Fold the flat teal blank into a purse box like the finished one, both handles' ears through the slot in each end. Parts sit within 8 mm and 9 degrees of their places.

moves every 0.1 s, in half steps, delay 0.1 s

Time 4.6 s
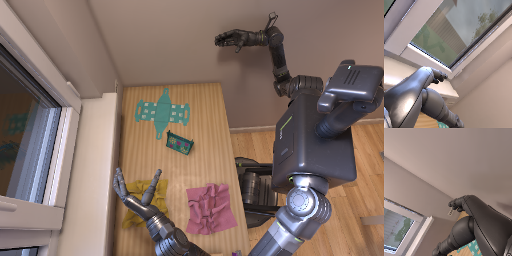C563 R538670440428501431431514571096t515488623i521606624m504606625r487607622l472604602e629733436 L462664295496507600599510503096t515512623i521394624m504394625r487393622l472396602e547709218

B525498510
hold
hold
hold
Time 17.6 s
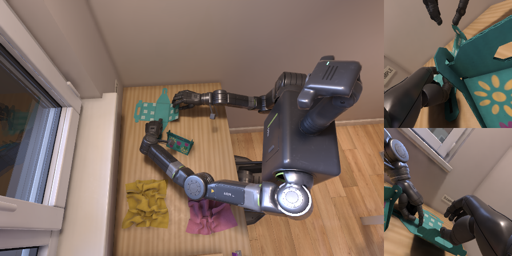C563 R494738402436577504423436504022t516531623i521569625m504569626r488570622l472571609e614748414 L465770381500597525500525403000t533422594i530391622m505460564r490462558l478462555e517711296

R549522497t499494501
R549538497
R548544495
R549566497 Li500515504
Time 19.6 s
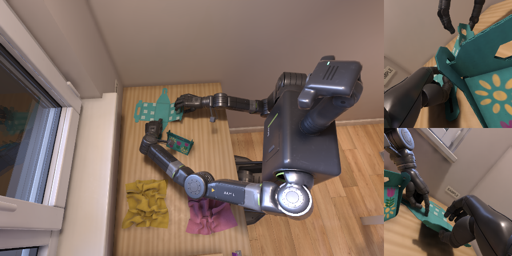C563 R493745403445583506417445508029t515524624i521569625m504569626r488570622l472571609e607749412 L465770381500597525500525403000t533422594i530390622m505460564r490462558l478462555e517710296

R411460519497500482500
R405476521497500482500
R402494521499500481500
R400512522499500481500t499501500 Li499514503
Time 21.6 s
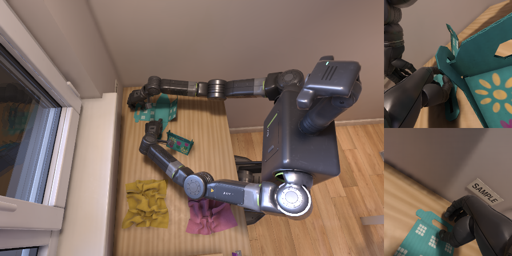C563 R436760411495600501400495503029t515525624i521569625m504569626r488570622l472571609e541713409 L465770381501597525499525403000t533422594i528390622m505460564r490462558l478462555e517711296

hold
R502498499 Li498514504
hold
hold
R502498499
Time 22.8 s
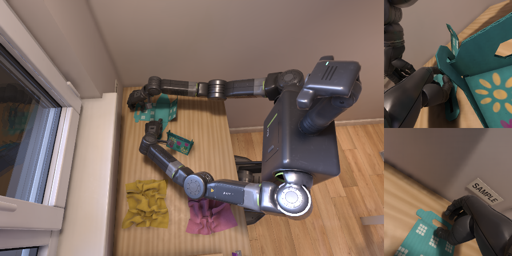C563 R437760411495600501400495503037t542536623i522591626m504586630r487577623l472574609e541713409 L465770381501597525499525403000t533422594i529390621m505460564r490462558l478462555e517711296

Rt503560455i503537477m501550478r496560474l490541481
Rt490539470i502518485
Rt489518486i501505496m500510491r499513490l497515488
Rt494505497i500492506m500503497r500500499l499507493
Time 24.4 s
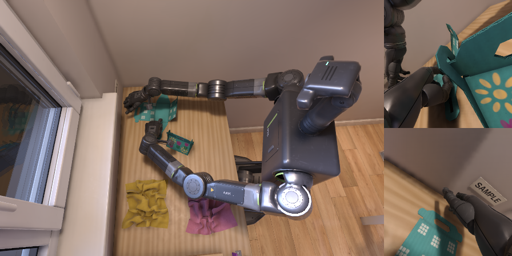C563 R436763410495600500400495500000t565596580i523580605m504585611r487579605l468569591e541714408 L465770381501597525499525403000t533422594i529389621m505460564r490462558l478462555e517709296

R504530495500496500500
R508518497
R518508497
R526500499
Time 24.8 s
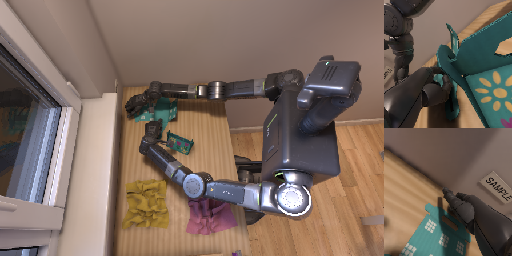C563 R437769409495600500400495498000t565596580i523580605m504585611r487579605l468569591e542716408 L465770381501597525499525403000t533422594i529390621m505460564r490462558l478462555e517709296

R520486501 Li497516504
R510470500m501497500
R506458498
R512452499m501494499
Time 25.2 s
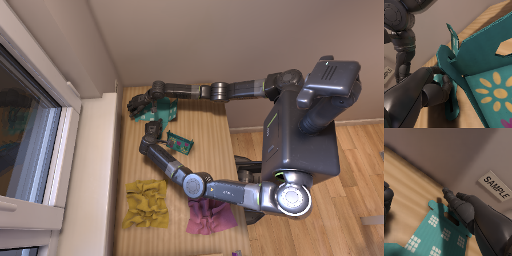C563 R440765409494600500400494498000t565596580i523580605m504588612r487579605l468569591e545719410 L465770381501597525499525403000t533422594i529390621m505460564r490462558l478462555e517709296

R519446499m501493499
R526440499m500493499
R532442497m500492498
R539446497m500492498
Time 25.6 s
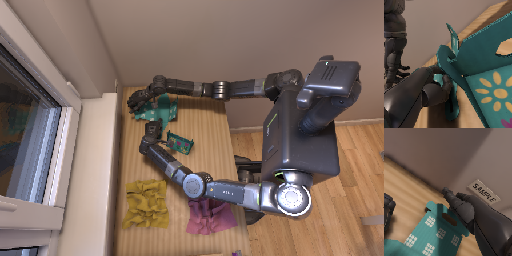C563 R444754409494600500400494498000t565596580i523580605m505586612r487579605l468569591e548720414 L465770381501597525499525403000t533422594i529390621m505460564r490462558l478462555e517709296

R547452496 Li497516505
R549456497499500496500
R529458499500500490500m500496500
R500460500500500483500
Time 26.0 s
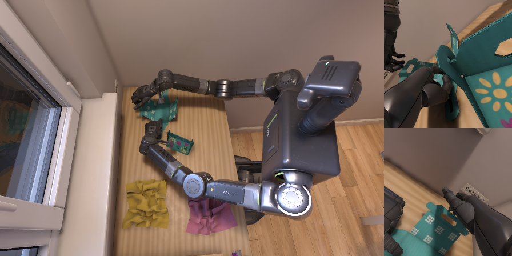C563 R453744408495600500400495498000t565596580i523580605m505581610r487579605l468569591e551722418 L465770381501597525499525403000t533422594i529390621m505460564r490462558l478462555e517709296

R464484501499500481500m500502501
R440518501499500481500m500504501
R435536502501500484500m500504501
R457524501501500492500m500503500
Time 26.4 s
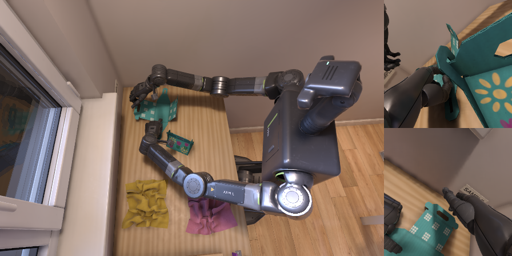C563 R445744409508600499400508498000t565596580i523580605m505582611r487579605l468569591e539709412 L465770381501597525499525403000t533422594i529390621m505460564r490462558l478462555e517709296

hold
Rm500501500
hold
Li497516504
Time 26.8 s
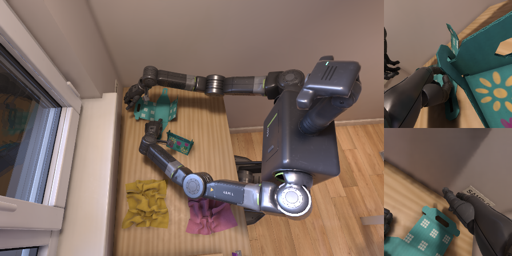C563 R442746409511599500401511498000t565596580i523580605m505584611r487579605l468569591e537707411 L465770381501597525499525403000t533422594i529390621m505460564r490462558l478462555e517709296

Rt502498501i500501502
Rt511478514i499506511m500503503r500501502l500500501
Rt506447533i499516518m500509509r500506508l501505507
Rt478419542i499526514m499515512r501518514l503517513
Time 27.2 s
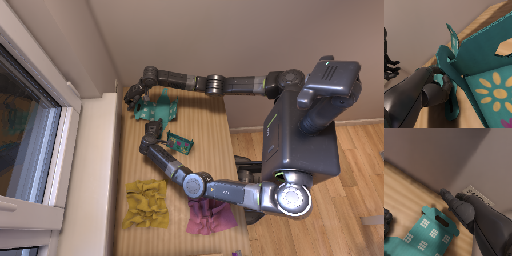C563 R442746409510599500401510498000t574575594i522589617m505588615r487581608l468570593e537707411 L465770381501597525499525403000t533422594i529390621m505460564r490462558l478462555e517709296

Rt443413530i499519507m499514510r501521513l503530511
Rt446441513i499507502r501517507l503527504
Rt469469499m500507502
Rt488489497r500505501
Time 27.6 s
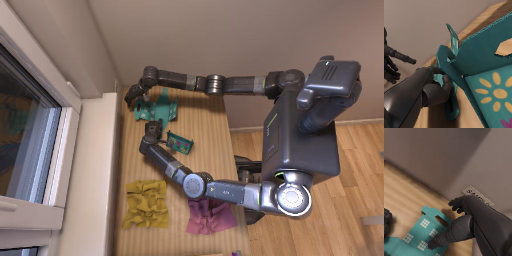C563 R442746409510599500401510498096t521492625i521606624m504603625r488603621l471602603e537707411 L465770381501597525499525403000t533422594i529390621m505460564r490462558l478462555e517709296

Rt495496498r500504500l501503499
Rl501502499
R498506501
R497526507500500497500l500501500
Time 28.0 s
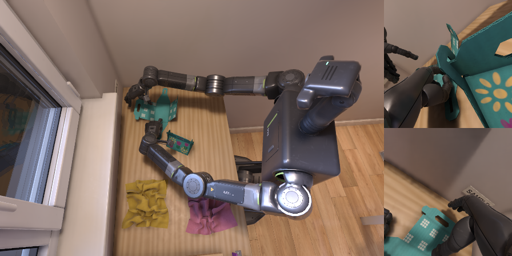C563 R442746409510599500401510498096t516488623i521604625m504606625r488607621l472604602e537707411 L465770381501597525499525403000t533422594i529390621m505460564r490462558l478462555e517709296

R494548512501498494500
R493558515
R498554514500498497500
R509536509
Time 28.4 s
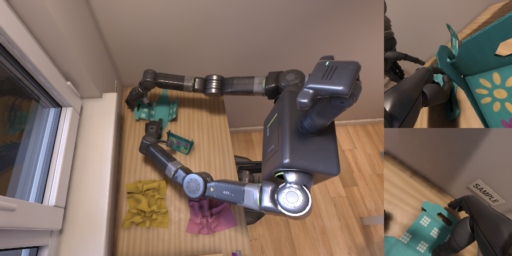C563 R441757412514599500401514497096t515488623i521604625m504606625r488607621l472603603e535704408 L465770381501597525499525403000t533422594i529390621m505460564r490462558l478462555e517709296

R520506501
R532470497
R542440497
R557424497
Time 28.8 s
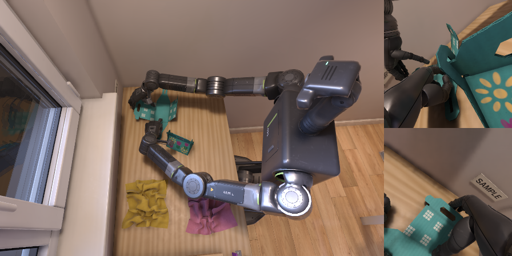C563 R446753412513599501401513497096t515488623i521604625m504606625r488607621l472603603e541711413 L465770381501597525499525403000t533422594i529390621m505460564r490462558l478462555e517709296

R573428495i500502499
R587438495
R599454494i500502499e556538544
R603472493 Li498516505
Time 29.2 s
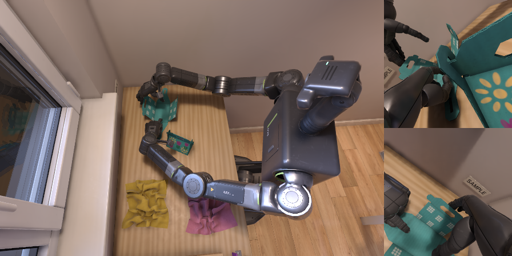C563 R463740411512599501401512497096t515488623i521603625m504606625r488607621l472603603e551720421 L465770381501597525499525403000t533422594i529390621m505460564r490462558l478462555e517709296

R601488494
R589500494i500505498
R574512494498500501500
R555526491499498513500i500505498
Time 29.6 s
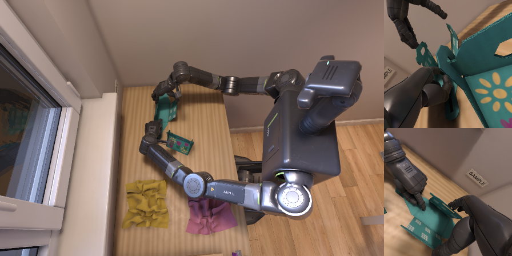C563 R481740410512599501401512497096t515488623i521605625m504606625r488607621l472603603e564728427 L465770381501597525499525403000t533422594i529390621m505460564r490462558l478462555e517709296

R538534488498496526500
R516534491497496534500i500504498
R493526497498498531500
R462510502499500508500
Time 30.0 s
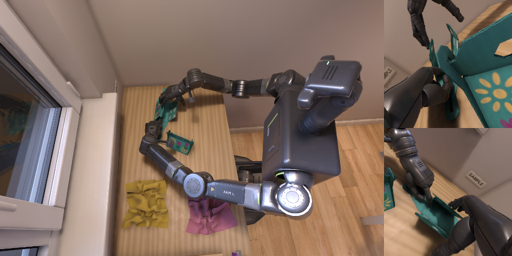C563 R485746408492600499400492495096t515488623i521605624m504606625r488607621l472603603e579736427 L465770381501597525499525403000t533422594i529390622m505460564r490462558l478462555e517709296

R436500503501500492500i501503499
R423502503501500494500i500501499 Li498516504
R434512500499500506500
R460512502499500513500
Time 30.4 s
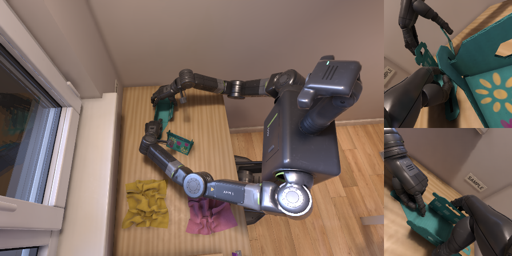C563 R472747409493600499400493495096t515488623i521604625m504606625r488607621l472603603e569733424 L465770381501597525499525403000t533422594i529390621m505460564r490462558l478462555e517709296

R480506502501500512500
R493504500
hold
hold
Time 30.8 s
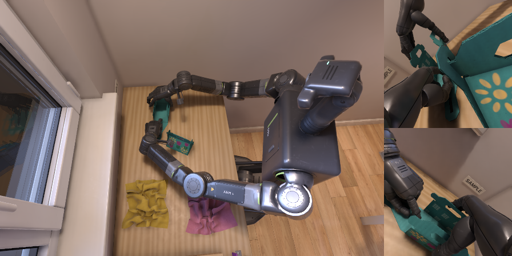C563 R469748409488599499401488495096t516488623i520602625m504606625r488607621l472603603e569733424 L465770381501597525499525403000t533422594i529390621m505460564r490462558l478462555e517709296

hold
hold
hold
hold
hold
hold
hold
hold
hold
hold
hold
hold
Li498516504
hold
hold
hold
hold
hold
hold
Li497516504
hold
hold
hold
hold
hold
hold
hold
hold
Li498516505
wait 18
Li497517504
hold
hold
hold
Li498516504
Ri501506498m500490500r500493501l500493504
Ri501496501m500484501r499484503l498491505
Ri502484504m499485501r498484503
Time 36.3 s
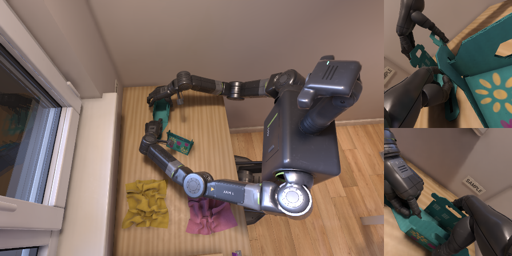C563 R469748409488599499401488495096t516488623i521605624m504601625r488603622l472599605e569733424 L465770381501597525499525403000t533422594i529390621m505460564r490462558l478462555e517709296

Ri503484504m498490502r496484501l498496502
Ri502484502m499491502r498484500l500497501
Ri500484501m499491501r500485499 Li498516505
Ri499484501m500489501r501487499
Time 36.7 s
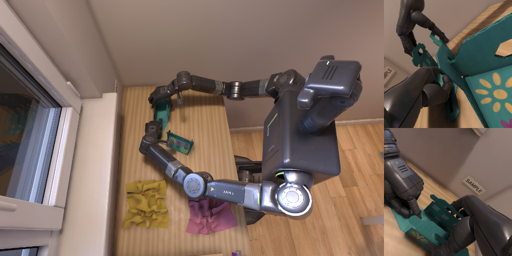C563 R469748409488599499401488495082t516488623i523583629m503586628r484582624l470593608e569733424 L465770381501597525499525403000t533422594i529390621m505460564r490462558l478462555e517709296

Ri499484499m500489500r501488499l501497500
Ri499484498m501489499r501489499l501497501
Ri499484497m501489499r501490499l501496501
Ri498485496m501489499r501490499l501495501
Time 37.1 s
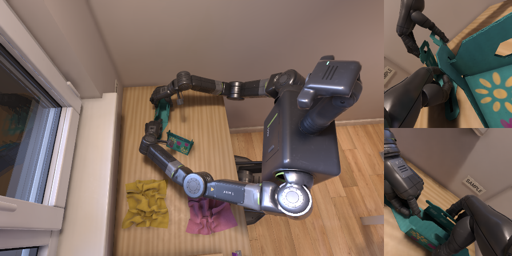C563 R469748409488599499401488495065t515488622i522563628m503572627r486567623l471589609e569733424 L465770381501597525499525403000t533422594i529390621m505460564r490462558l478462555e517709296

Ri498487496m500490499r501490498l501498500
Ri499491497m500489498r502490498l501498500
Ri500497498m501489497l501498500 Li497517504
Rt500514502i501505501l501497500
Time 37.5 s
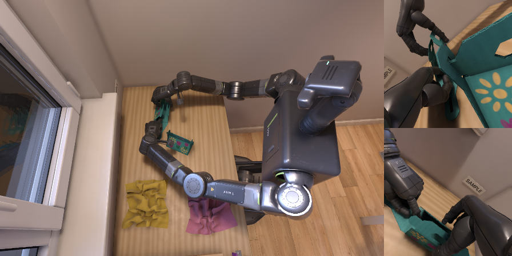C563 R469748409488599499401488495051t515488622i520549624m503559626r488554621l472585609e569733424 L465770381501597525499525403000t533422594i529390621m505460564r490462558l478462555e517709296

Rt499527503i502507501
Rt497533503i502507501
Rt495532500i502506501
Rt493531496i500501499
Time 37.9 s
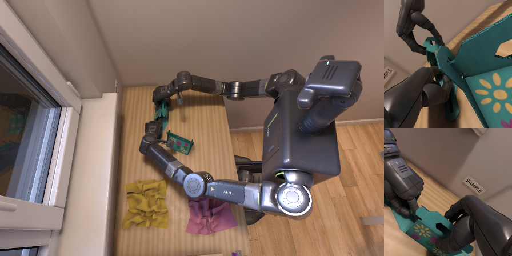C563 R469748409488599499401488495026t514513626i522556625m505553624r488552620l473583609e569733424 L465770381501597525499525403000t533422594i529391621m505460564r490462558l478462555e517709296

Rt494531494i499497499m499498499
Rt499530492i498495499m499497499 Li498516505
Rt506527491i499495499m499495498
Rt512526491i499493499m500494498
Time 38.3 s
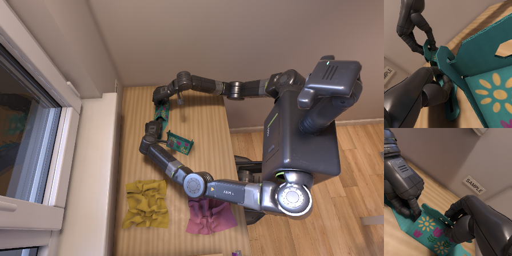C563 R469749409488599499401488495000t507540623i521555625m503554624r488553620l473583609e569733424 L465770381501597525499525403000t533422594i528390621m505460564r490462558l478462555e517709296

Rt517525491i499493499m501493497r499499499
hold
hold
hold
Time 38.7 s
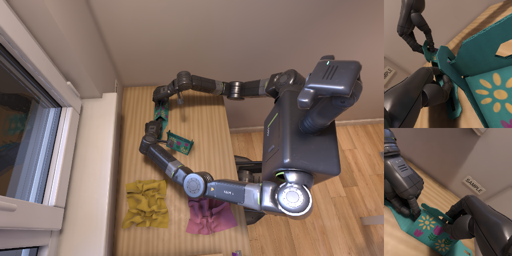C563 R469748410488599500401488495000t515542624i521555626m503554625r487554620l473583609e569733424 L465770381500597525499525403000t533422594i528390621m505460564r490462558l478462555e517709296

R498498497499500498500t508524490i501501500m501497498r501497499 L501520494i499517504
R495498496500500486500i501504500m502495496r502496499 L499506498
R492498496500500473500i502505500m502494495r502495499 L496488498493500500500
R492496496501502477500i501502500m501490494r502492497 L496476473503498500500
R496496498500502490500i499494498m500487493r501491496 L501470438516498501500i500510502e489518398
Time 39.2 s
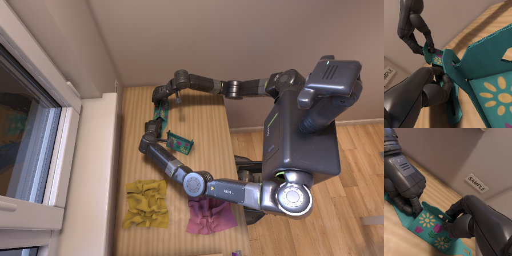C563 R469749409500600499400499494000t517545624i522560627m506557625r489554621l473583609e563729423 L464768381501597524499524403000t533422594i527400624m505460564r490462558l478462555e516709294

Rt504519490i498489496m499488494r500492496 L505474413526498502500i500506501
R505496497t500517491m498496500r498504501 L509482408530496501500i501492498
Rt498517491i499488496m498495500 L507494409532494500500i502486497
Rt496517491i499489497m499494500 L506502412530494501500i501486496
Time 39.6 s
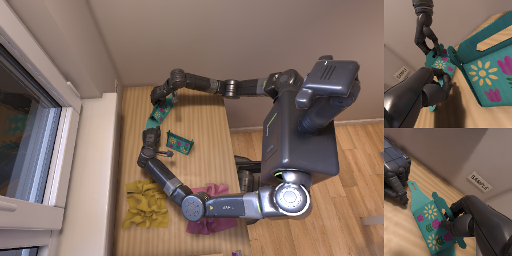C563 R468748409502600499400502495000t520547623i522562627m504554624r488549618l473583609e563729423 L464764365499591541502541409000t533422594i527403625m505460564r490462558l478462555e519717270

R500492500t495517491m500492497 L505506411530494501500i501491497
R502480499t495517491m501491495 L503506417530494501500e543538443
R502450499t495518491m502490494 L502504444520496501500
R502424499 L501500477i500499500
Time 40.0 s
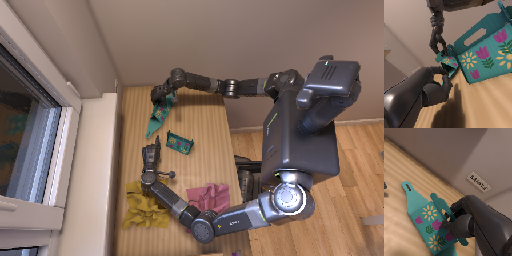C563 R469746409502600499400502495000t518547623i521562627m503554625r488552620l473583609e561728424 L465765349496581558505558419000t533422594i529391621m505460564r490462558l478462555e527724258

R502414499
R503424500
R503452500 L503498500
Rt500518492m500496497
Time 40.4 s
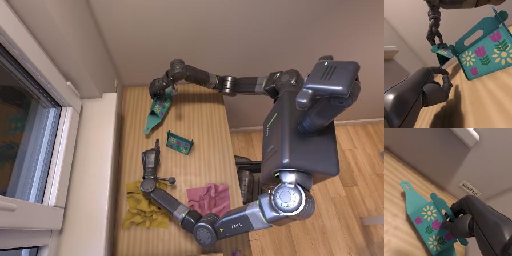C563 R468730409501600499400501495000t518547623i521562627m504554626r488552620l473583609e556723425 L465765348496580559505559420000t533422594i529390621m505460564r490462558l478462555e527724258

Rm500496496
Rt499517492m499495496
Rm500491495
Rt498516492m501487493
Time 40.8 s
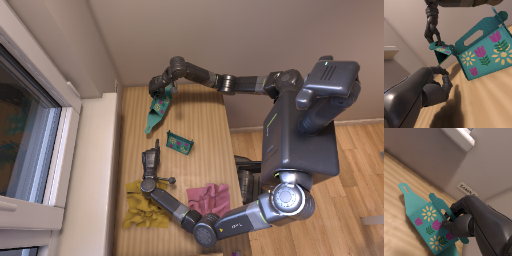C563 R469730409502600499400502495000t518548623i521562627m503556625r488552620l473583609e556722425 L465765348496580559505559420000t533422594i529390621m505460564r490462558l478462555e527724258

L503498500
L504498502
hold
hold
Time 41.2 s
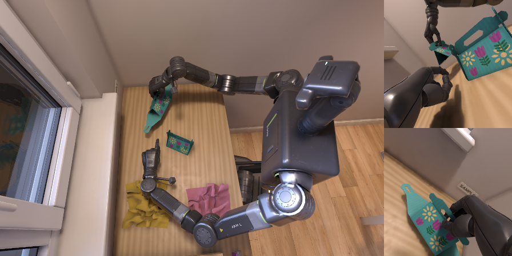C563 R469730409502600499400502495000t518548623i521562627m503554624r488552620l473583609e556722425 L465765348496580559505559420000t533422594i529390621m505460564r490462558l478462555e527724258

hold
R504500499501486509500 L490498517502492499500
R506502501504472517500 L478498535503484500500
R505506504506466523500 L472496547504480499500
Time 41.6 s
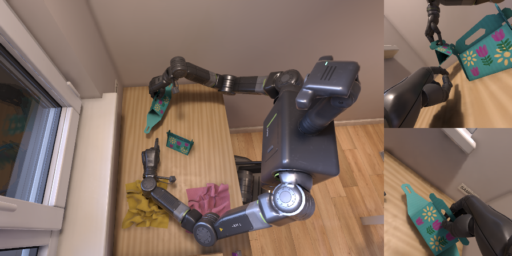C563 R469730409496600500401496486000t518547623i521562627m503554624r488552620l473583609e559724426 L463765352493580560509560421000t533422594i529390621m505460564r490462558l478462555e527725260

R503510505505468521500 L474496543503480500500
R503526500504480512500 L484496533503488500500
R503542500502492506500 L498496526
R502548496 L507498527
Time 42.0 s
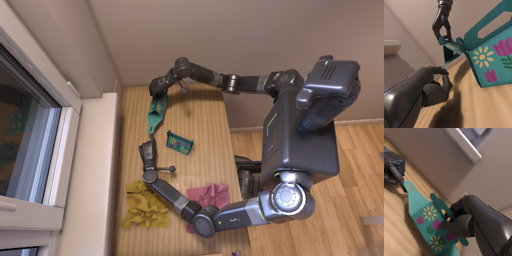C563 R469735410486599502405487471000t518547623i521562627m503554624r488552620l473583609e565727428 L459764359488579560517562423000t533422594i529390621m505460564r490462558l478462555e526726266

R502546499 L511496536
R502540499 L511496539
R502536499 L509496540
R502532499 L508498539
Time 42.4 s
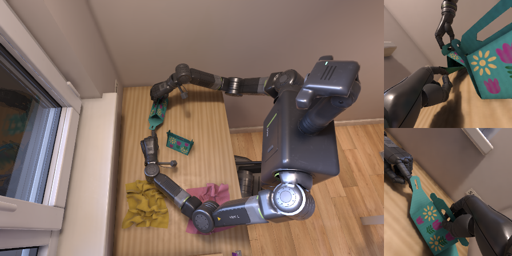C563 R469744410486599502405487471000t518547623i521562627m503554624r488552620l473583609e568730427 L461764367488579560516562423000t533422594i529390621m505460564r490462558l478462555e526726271

R502526499 L504496534
R497518500 L504496529
R493512497 L504492527e493492517
L505492521i500499500e494492512
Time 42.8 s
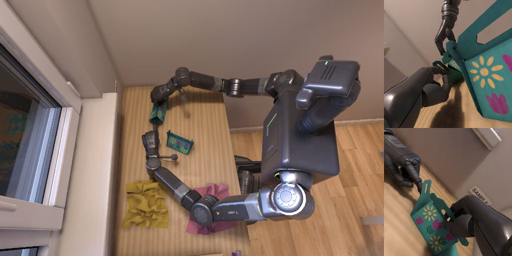C563 R468749410486599502405487471000t518547623i521562627m503554624r488552620l473583609e569731426 L461764374488579560516562423000t533422594i529391621m505460564r490462558l478462555e525726276

Rt500516492m502497499 L504492517
R502500499m502495499 L504496512
Rm502493498 L504496512
R502498496500500500500m501490496 L504496512i501497499
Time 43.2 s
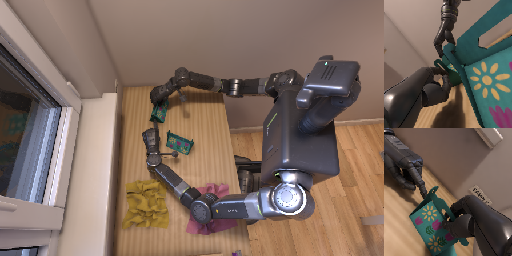C563 R467749411486599502405487471000t518547623i521562627m505555625r488552620l473583609e569731426 L461763376488579561517562423000t533422594i528393622m505460564r490462558l478462555e525725278

Rt499517492m501488493 L505498514
Rt498518492m500488493 L505500511498500501500i502495498
hold
L505500507
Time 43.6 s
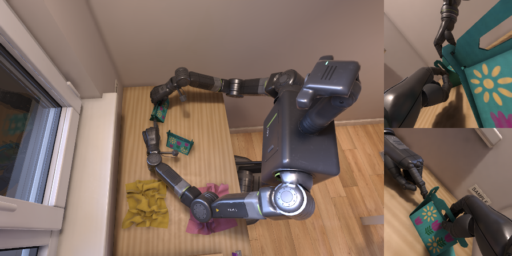C563 R468749411486599503405487472000t518546623i521561627m505553625r488552620l473583609e568731426 L461763377487578561517562423000t533422594i527394623m505460564r490462558l478462555e525725278

Li503493497
Li503492497
L503498500i504491497
L499498488i504491497
R500498493497498492500 L498498484i504491496
R498498494495498476500
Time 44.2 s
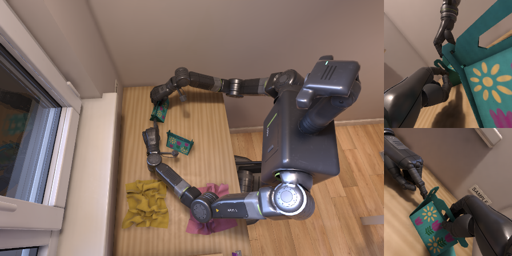C563 R467749411486599502405487472000t518546623i521561627m504554625r488552620l473583609e568731426 L461763376487579560517562423000t533422594i530390622m505460564r490462558l478462555e525725277

R497498495495500472500 Li501495497
Li500497498
Li499498499
R503498498 Li499497499
